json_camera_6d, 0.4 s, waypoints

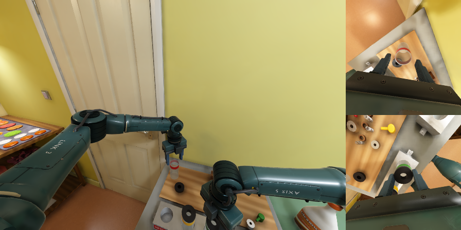R 135 344 374, 1 91 42, 45 37 -81, 48. L 8 230 592, 0 90 43, 89 -19 41, 66. Base. Camera 588, 0 -91 -42
{"right": {"position": [0.135, 0.344, 0.374], "rotation": [0.894, -0.192, 0.404, 0.447, 0.369, -0.815], "gripper": 0.048}, "left": {"position": [0.008, 0.230, 0.592], "rotation": [-0.455, -0.379, 0.806, 0.890, -0.195, 0.411], "gripper": 0.066}, "base": [0.000, 0.000, 0.000]}

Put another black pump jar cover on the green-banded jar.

{"right": {"position": [0.135, 0.344, 0.374], "rotation": [0.894, -0.192, 0.404, 0.448, 0.369, -0.815], "gripper": 0.063}, "left": {"position": [0.008, 0.239, 0.597], "rotation": [-0.456, -0.379, 0.806, 0.890, -0.195, 0.412], "gripper": 0.066}, "base": [0.000, 0.000, 0.000]}
